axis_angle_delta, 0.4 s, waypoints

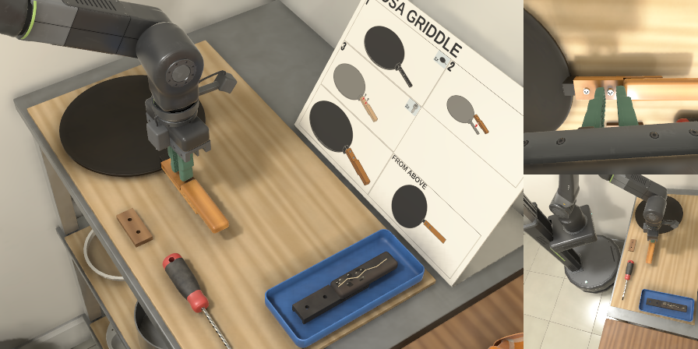R 471 -318 69, 0 1 -100, -38 -92 -1, 14. Camera -215 -880 996, 58 35 -73, 52 -86 0

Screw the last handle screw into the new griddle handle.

position: 0.0 0.0 -0.1; rotation: 0.00 0.00 1.00 47.1
